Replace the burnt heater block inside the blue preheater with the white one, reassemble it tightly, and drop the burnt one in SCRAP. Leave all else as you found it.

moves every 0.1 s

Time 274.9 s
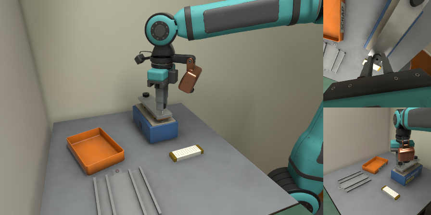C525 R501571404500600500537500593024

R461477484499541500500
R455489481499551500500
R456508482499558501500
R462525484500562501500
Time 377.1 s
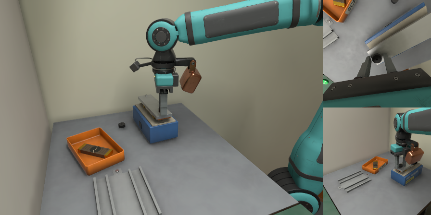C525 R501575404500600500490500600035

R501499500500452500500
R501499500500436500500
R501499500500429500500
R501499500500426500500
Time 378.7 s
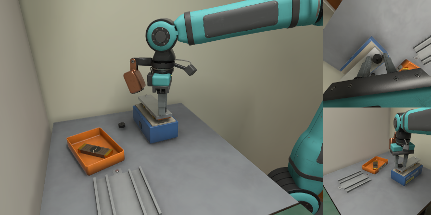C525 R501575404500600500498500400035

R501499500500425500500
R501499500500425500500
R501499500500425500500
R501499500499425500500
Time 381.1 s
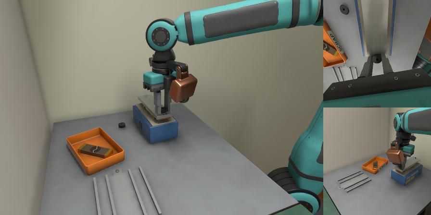C525 R501575404500600500582500558024

R500499499500576500500
R500499499500576501500
R500499500500576501500
R500499500500575501500
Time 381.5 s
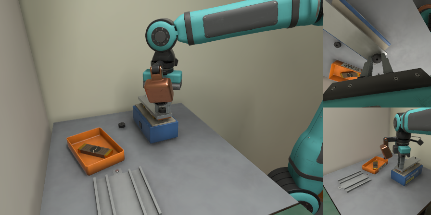C525 R501575404500600500595500470024

R500499500500575501500
R500499500500575501500
R500499500500576501500
R500499500500576500500
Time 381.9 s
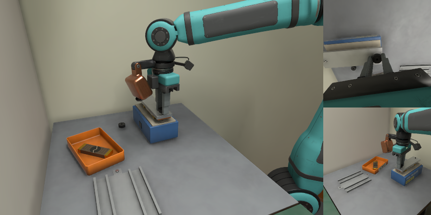C525 R501575404500600500553500415024

R500499500500576500500
R500499500500575500500
R500499500500575500500
R500499500500575500500
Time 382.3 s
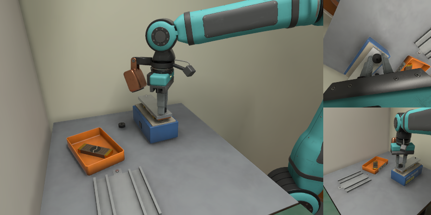C525 R501575404500600500464500407024

R500499500501575500500
R500499500501576500500
R500499500500576500500
R500499500500576500500
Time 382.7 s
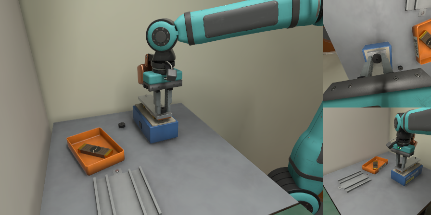C525 R501575404500600500407500462024

R501499500500575500500
R501499500500575500500
R501499500500575500500
R501499500500575500500
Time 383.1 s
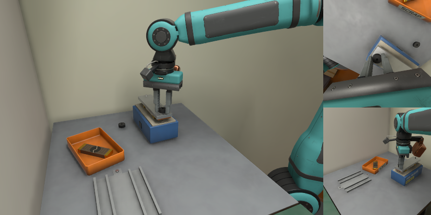C525 R501575404500600500405500532024

R501499499500576500500
R500499499500576500500
R500499499499572500500
R500499499499552500500
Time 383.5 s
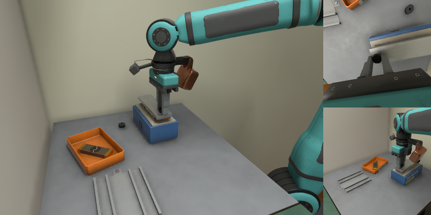C525 R501575404500600500468499595024

R500499499499530500500
hold
hold
hold
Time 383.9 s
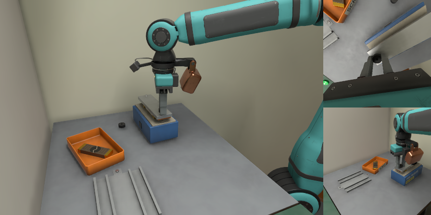C525 R501575404500600500493500600024

hold
R501499500500500500500
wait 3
R501499499500497500511
R500499499500491500500
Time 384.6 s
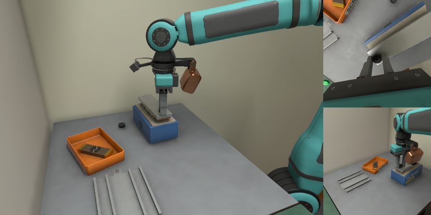C525 R501575404500600501493499600036

R500499499500472500500
R500499500500451500500
R501499500500435500500
R501499500500428500500
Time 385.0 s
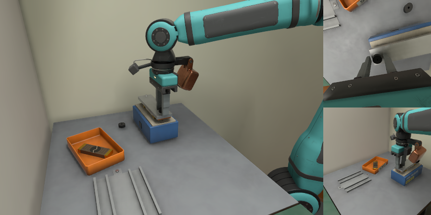C525 R501575404500600500454500589035

R501499500500426500500
R501499500500425500500
R501499500500425500500
R501499500500425500500
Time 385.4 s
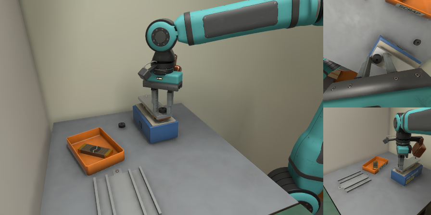C525 R501575404500600500407500538035

R501499500500425500500
R501499499500425500500
R501499499500425501500
R501499500500425501500
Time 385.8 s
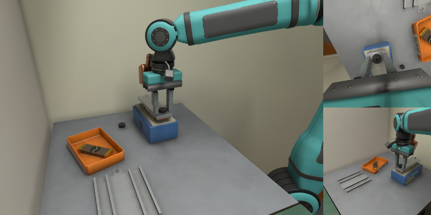C525 R501575404500600500414500449035

R501498500500425501500
R501498500500425500500
R501499500500425500500
R501499500500425500500
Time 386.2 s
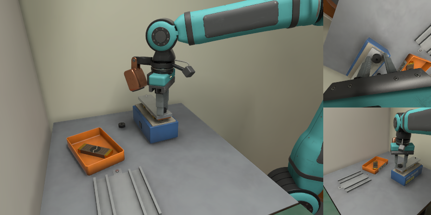C525 R501575404500600500468500405035

R501499500500425500500
R501499500500425500500
R501499500500425500500
R501499500500424500500
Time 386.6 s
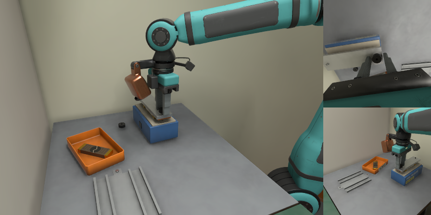C525 R501575404500600500547500412035

R501499500500424500500
R501499500500425500500
R501499500500425500500
R501499500500425500500
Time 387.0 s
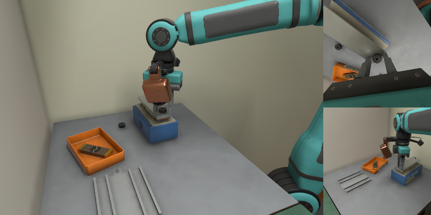C525 R501575404500600500597500474035

R501499500500425500500
R501499500500425500500
R501499500500425500500
R501499500500428500500
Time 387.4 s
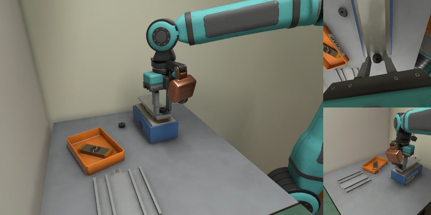C525 R501575404500600500580500561035

R500499500501447500500
hold
hold
R501499500500496500500
